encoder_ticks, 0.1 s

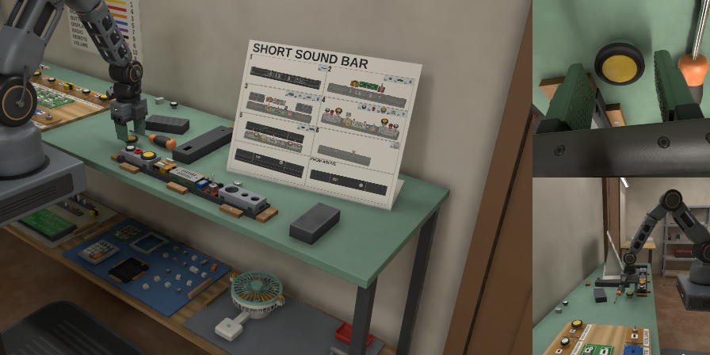R joints -7 33 118 -1 30 -83, 451 50 45, -1 -1 -100, 100 2 -1, 54. Torso joints 483. Base. Camera -519 -1153 695, 72 52 -46, 60 -80 4
1964,2423,3390,2042,2384,1100,54,483,0,0,2048

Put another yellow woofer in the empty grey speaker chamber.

1961,2437,3388,2043,2371,1103,54,483,0,0,2048
